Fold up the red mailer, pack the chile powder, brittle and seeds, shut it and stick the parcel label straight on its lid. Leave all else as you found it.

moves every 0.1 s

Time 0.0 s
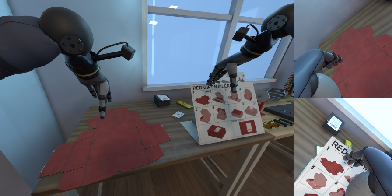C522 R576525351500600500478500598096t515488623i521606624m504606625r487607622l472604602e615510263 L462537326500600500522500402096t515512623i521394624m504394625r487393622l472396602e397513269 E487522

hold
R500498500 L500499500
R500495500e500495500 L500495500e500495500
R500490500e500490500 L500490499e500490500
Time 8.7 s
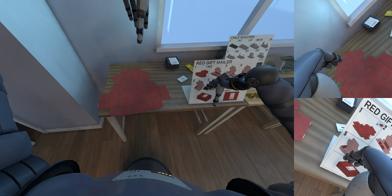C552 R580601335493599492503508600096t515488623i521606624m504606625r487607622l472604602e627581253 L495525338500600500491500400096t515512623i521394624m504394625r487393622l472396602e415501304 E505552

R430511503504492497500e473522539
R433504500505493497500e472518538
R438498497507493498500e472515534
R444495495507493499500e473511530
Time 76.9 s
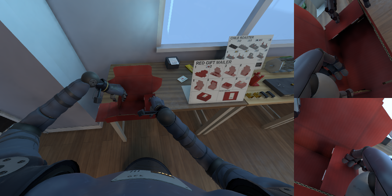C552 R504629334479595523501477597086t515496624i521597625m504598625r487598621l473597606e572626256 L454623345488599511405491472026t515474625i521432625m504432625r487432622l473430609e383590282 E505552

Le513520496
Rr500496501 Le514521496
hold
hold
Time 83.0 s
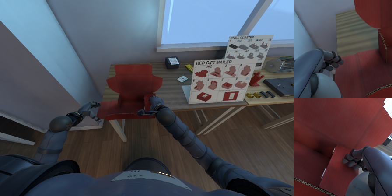C552 R504629334479595523500477597087t515496624i521597625m504598625r488597622l473597606e572626256 L423636328533592523527514405090t515506625i521401625m504400625r487400622l472401605e399615218 E505552

Rm499488501 L525524503
Rr497499501 L526513504
L522506505
L512502512
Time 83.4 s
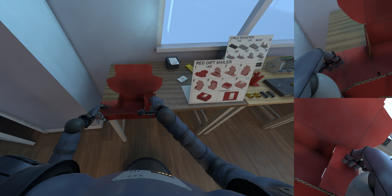C552 R504629334479595523500477597087t515496624i521597625m504599625r488597622l473597606e572626256 L433640330533592523527514405090t515506625i521401625m504400625r487400622l472401605e407620219 E505552

L503501520
Rm500487501 L500501526499501500500
L503501527499502500500
L509501526498503500500
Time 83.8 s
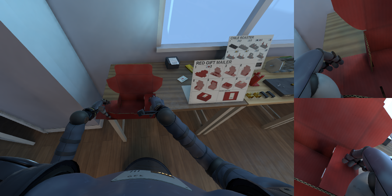C552 R504629334479595523500477597087t515496624i521597625m504598625r488597622l473597606e572626256 L434640340533592522525513404091t515507624i521401625m504400625r487400622l472401605e407622229 E505552

Rm500487501 L514501523498505500500t500499500
L519501520498506500500t501498500
Rr497500501 L522501515498506500500
Rm500486501 L525501510498506501500t502498500
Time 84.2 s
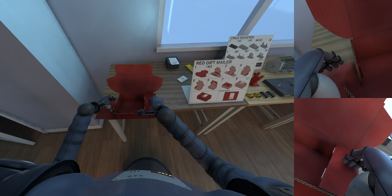C552 R504629334479595523501477597086t515496624i521597625m504598625r488597622l473597606e572626256 L442641346535592516517510402089t513505624i521401625m504400625r487400622l472401605e408623241 E505552

L527501506498505503500t503499500
L527501504497504504500
L528500502497504504500t503502500
Rr497501500 L529500500496505504500
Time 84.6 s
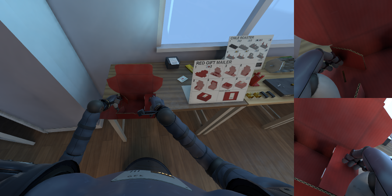C552 R504629334480595523501477597086t515496624i521597625m504598625r488597622l473597606e572626256 L454641347530595510510507401088t514504624i519402625m504400625r487400622l472401605e412625248 E505552

L529500498495504505500t504502500i503499501
L526501498495503506500
Rm500486501 L522501497496503505500i501499500
L517501498497502504500t501502500
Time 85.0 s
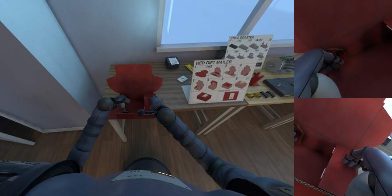C552 R504629334479595523501477597086t515496624i521597625m505598625r487599622l473597606e572626256 L463640345523597503505502400089t517505625i522401626m504401626r487400622l472401605e417626254 E505552

Rm499486501 L512500499497502503500t501502499
Rr498499500 L507501500i499500500
L501501501t500501499
Rr499499500 L490500504500501499500
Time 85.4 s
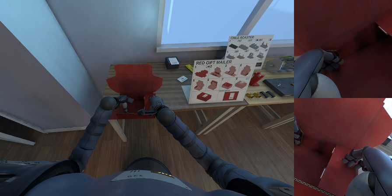C552 R504629334479595523501477597086t515496624i521597625m505598625r486599621l473597606e572626256 L465640344521598501503500400090t517506624i521400626m504401626r487400622l472401605e419627256 E505552

L478499506500503498500t499501500m500499499
Rm498486501 L464499507500504496500t498501500
Rr501498501 L454499507500504495500
L449498504500501495500
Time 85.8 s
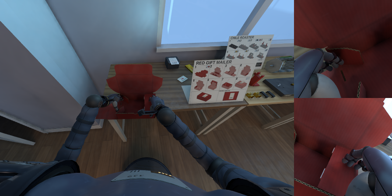C552 R504629334479595523501477597086t515496624i521597625m505597625r486599621l473597606e572626256 L449639346526596500498501400091t515507624i521401626m504400625r487400622l472401605e408623254 E505552

L448497500500498495500t499499501
Rm497486501r502497500 L448497495501498494500m500500501
L450497492502500495500
L461499488506505497500t500499500
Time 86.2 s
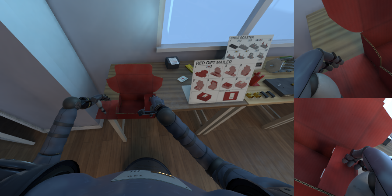C552 R504629334479595523501477597086t515496624i521597625m505597625r486599621l473597606e572626256 L427637344534594503499503400090t515506625i521401626m504400625r487400622l472401605e396617245 E505552

Rr502497501 L474501485510511499500
L482502483511513500500
Rr503497501 L484502483511514501500
Rm497486501 L484502484511514501500
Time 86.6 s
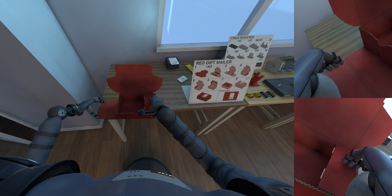C552 R504629334479595523501477597086t515496624i521597625m505597625r487599621l473597606e572626256 L419638336535593512479520404090t515506625i521401626m504400626r487400622l472401605e390612232 E505552

Rm496486501 L484502484512514500500
Rr503496501 L484502484512514500500
L484503484511513500500
L484502484511514501500
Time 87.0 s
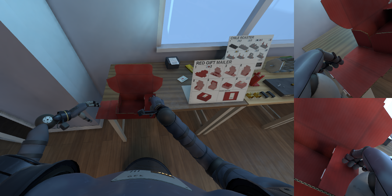C552 R504629334479595523500477597086t515496624i521597625m504597625r489597622l473597606e572626256 L412638329538590521461536415090t515506624i521401626m504400626r487400622l472401605e389609223 E505552

L485502484511514501500
Rr500497500 L485502484511514500500
Rr499498500 L484502484511514500500
Rm498486502 L484502484512514501500
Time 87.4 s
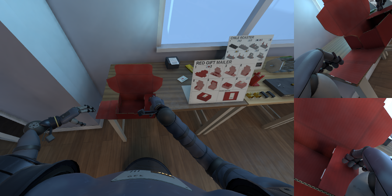C552 R504629334479595523500477597086t515496624i521597625m503597625r489597622l473597606e572626256 L405638322543586528445549433090t515506624i521401626m504400626r487400622l472401605e391609220 E505552

L484502484512514501500
Rr498498500 L484502484511514501500
L485502486510514500500
Rr498499500 L491501492506509500500
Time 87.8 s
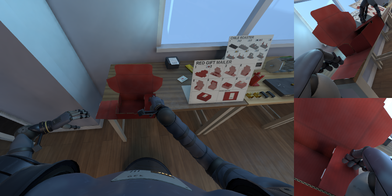C552 R504629334479595523500477597086t515496624i521597625m503598625r488597621l473597606e572626256 L399639315549581533434559454090t515506624i521401626m504400626r487400622l472401605e391610221 E505552

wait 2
Rr499500500 L501501502
hold
Rm499486501
hold
Rr499500501 L501499501
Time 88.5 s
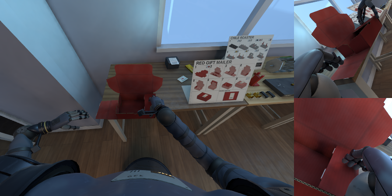C552 R504629334479595523500477597086t515496624i521597625m504598625r488597621l473597606e572626256 L398639315549581533433559455090t515506624i521401626m504400626r487400622l472401605e391610222 E505552

hold
Rr499501501
hold
L500501502
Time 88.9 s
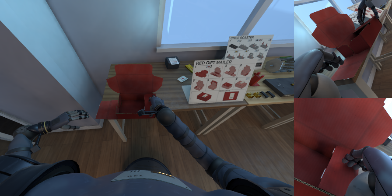C552 R504629334479595523500477597086t515496624i521597625m504598626r488598622l473597606e572626256 L399638315549581533433559455090t515506624i521401626m504400626r487400622l472401605e391610222 E505552

L500506503501501499500
L499515504502502497500
Rr499500500 L498527506504503494500
L497538508505504491500
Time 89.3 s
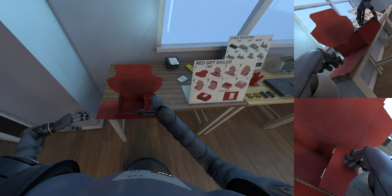C552 R504629334479595523500477597086t515496624i521597625m504598626r488598622l473597606e572626256 L398646316555576535436565460090t515506624i521401626m504400626r487400622l472401605e392612226 E505552

L499542510506505490500
Rm499485500 L503540511506506490500
L509530509504505493500
L515516508502504496500
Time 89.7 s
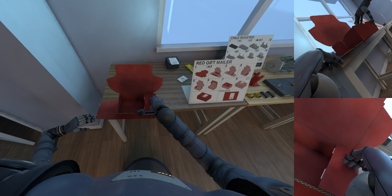C552 R504629334479595523501477597086t515496624i521597625m504597625r488597622l473597606e573626256 L401660319567565536443576470090t515506624i521401626m504400626r487400622l472401605e396617242 E505552

L517503505500503499500
Rr498501500 L514492503
L510485501
Rm499486501 L511482501e500499485
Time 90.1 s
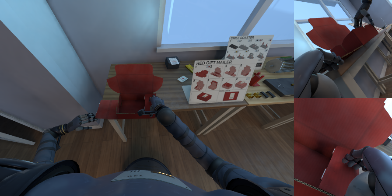C552 R505629334479595523501477597086t515496624i521597625m503598625r487598621l473597606e573626256 L406656320569564535443577471087t515506624i521401626m503405626r487400622l472401605e398618241 E505552

L513481502e499499486
L513481502m501494499
R501515498r500499500 L514482503499501501500
L515483503499502502500m501495500
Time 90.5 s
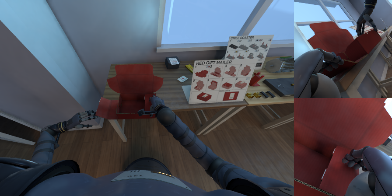C552 R505629334479595523501477597086t515496624i521597625m503597625r487599621l473597606e573626256 L410647321569564534443577472090t515505624i521401626m504400625r487400622l472401605e398618236 E505552

Rm500486502 L513488503499502502500m501497500
Rm500486502 L507495502
Rr500498501 Lm501500500
L501502501m501501500
Lm501502501
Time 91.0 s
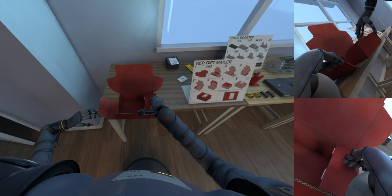C552 R505629334479595523501477597086t515496624i521597625m504597625r487599622l473597606e572626256 L412645321569565533442576472091t515505624i521401626m504398625r487400622l472401605e398618234 E505552

L505498502498501502500t500492500i500507500m500509501r500507500l500508503
L513490504498503504500t500488500i500511500m500513501r500511500l500511504
Rr500497501 L520484507498505504500i500510500m500511500r500511500l500510503
L524481509498505504500t500491500i500509500m500510500r500509500l500504500
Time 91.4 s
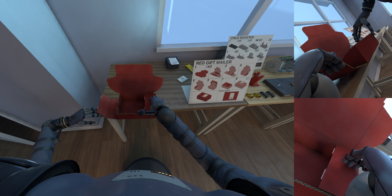C552 R505629334479595523501477597086t515496624i521597625m504597625r487599622l473597606e572626256 L418640322567568528437573474067t515494625i521412626m504412626r487411622l473416610e397617234 E505552

L525480512499506503500t500491500i500504500m500502499l500499499
Rr500497500 L525480515499506502500t501476498i500512500m500506499
L523480519499506501500t503462491i500519497m500510498
Rr500496500 L521480521500506501500t500505500i500499500m500500501
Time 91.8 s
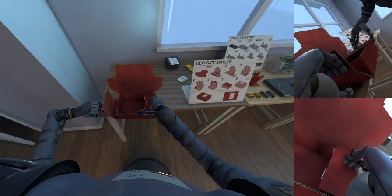C552 R505629334479595523501477597086t515496624i521597625m504597625r487598621l473597606e572626256 L428631328567571521433571479025t516465621i521428625m504423624r487415622l474417611e396617239 E505552

L522481522500507501500
L524483521499508501500m500491502
Rm499487501 L526487520499509501500m500496500
L527491519500509501500i500496500m500499500
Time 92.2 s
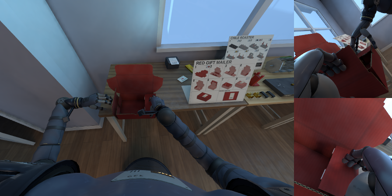C552 R505629334479595523501477597086t515496624i521597625m504597625r488598621l473597606e572626256 L439625336568572512429569487058t515490625i521418626m504415626r487415622l474417611e396616252 E505552

L528496517500508502500i501496499m500501499
L529503515500507502500
L527511513500506502500
L523516511499504504500i500497500
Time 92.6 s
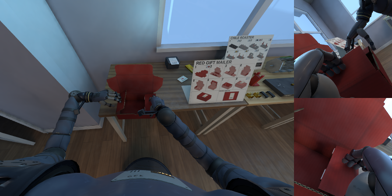C552 R505629334479595523501477597086t515496624i521597625m504597625r488598621l473597606e572626256 L450627341567574505426567495059t515490625i522415625m504417625r487415622l474417611e400616263 E505552

Rm499488502 L518516508499502508500
Rr500497501 L514512505499501513500i499501501e495495507
L509507503499500513500m500499501
hold
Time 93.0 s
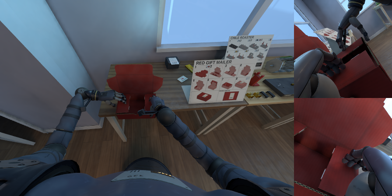C552 R505629334479595523501477597086t515496624i521597625m504597625r488598622l473597606e572626256 L455631342555584503417555495059t515490625i521415626m504416625r487415622l474417611e399615267 E505552

Rr500496501 Li500501500
Lt500499500i500499500r500503500l499496498
L500502502t500494500i500501500m500502500r500505500l499501498
Rm498488501 Lt500500499m500501500r500500499l499497499
L501502502t500501500
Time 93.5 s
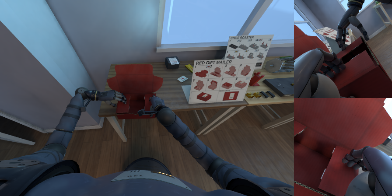C552 R505629334479595523501477597086t515496624i521597625m504597625r488598622l473597606e572626256 L455631342555584504417555495058t515488625i521415626m504415625r487419622l473417610e399615267 E505552

L503501502r500497500l499496499
L504501502
Rr500495501 Lm500501500
Li500500499
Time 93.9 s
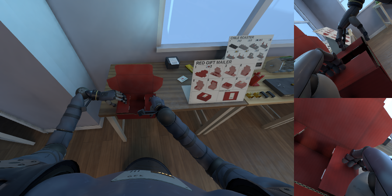C552 R505629334479595523501477597086t515496624i521597625m504597625r487598622l473597606e572626256 L455631343555584504417555495060t515492625i521416625m504416625r487415622l472413609e399615267 E505552

hold
hold
L502506502499500508500t500497499
L503509502499500516500
Rr500495500 L503510502499500518500
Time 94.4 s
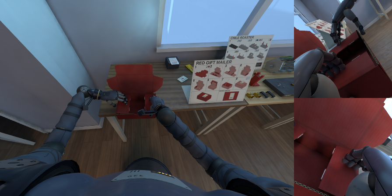C552 R505629334479595523501477597086t515496624i521597625m504597625r487598622l473597606e572626256 L456633343542591503409542495058t515490624i521416625m504416625r487415622l472413609e398613268 E505552

L502510502498500517500t500499500
L501510501498500515500
L500509501499500514500t500501501m499501501
Rm499489501 L499510501499500513500
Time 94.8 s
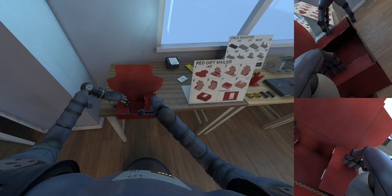C552 R504629334479595523501477597086t515496624i521597625m504597625r487598621l473597606e572626256 L455637342521598501402521494058t515490624i521416625m504416625r487415622l472413609e396610272 E505552

L499509502499500512500
L499509502499500511500
Rr500496501 L499507501499500510500
L498506501499500508500m501501500
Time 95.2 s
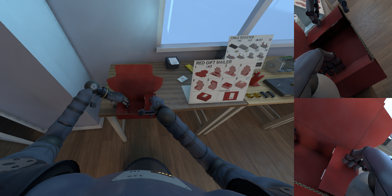C552 R504629334479595523501477597086t515496624i521597625m504597625r488598621l473597606e572626256 L454640342505600500400505494059t515490625i521416625m503416626r487415622l472413609e395609275 E505552

L498505501500500506500
L497504502500500504500
Rm498489502 L497503501499500503500
Rr500496502 L497502501499500502500
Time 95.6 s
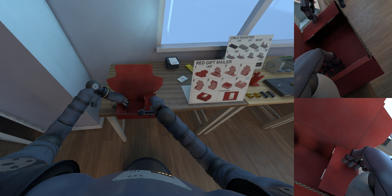C552 R504629334479595523501477597086t515496624i521597625m504597625r488598621l473597606e572626256 L453641342500600500400500494059t515490625i521416625m504416626r487415622l472413609e395608276 E505552

L497501501500500502500i500500501m500501500
L497500501m500502499
L497500502499500501500i500501501
Rm498489501 L498500502499500501500
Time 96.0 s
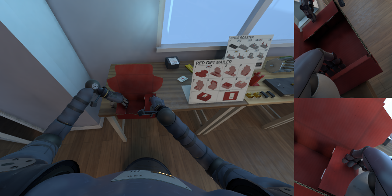C552 R504628334479595523501476597086t515496624i521597625m504597626r488598622l473597606e572626256 L451640342498600500400498494060t515490625i521415626m504415625r487415622l472413609e395607276 E505552

L499500502500500502500i500503500
Rr500495500 L499500502m500503500
L499500502m500504500
L499500502
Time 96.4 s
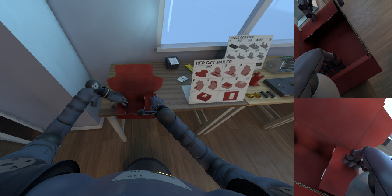C552 R504628334479595523501477597086t515496624i521597625m504597625r488598622l473597606e572626256 L451640342497600500400497494059t515490625i521415626m504415625r487415622l472413609e394607276 E505552

Li500503499
Rm499490501
hold
Li501502500m500503499
hold
L499499502
L499498502
